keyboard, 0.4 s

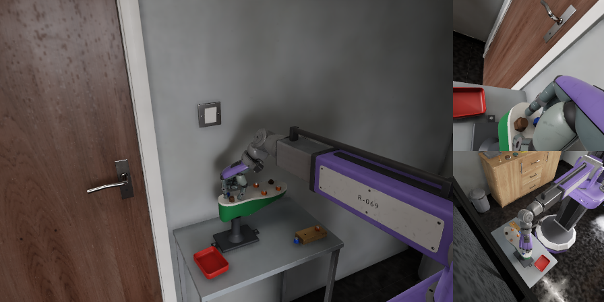R 8 544 847, 1 100 -1, -98 1 20, 15, tips 15 24 122, 15 71 123, 6 36 87, -9 32 78, -18 32 70. Base. Camera 755, -1 41 91, 100 2 0

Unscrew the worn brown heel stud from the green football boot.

> s1 e47 x1
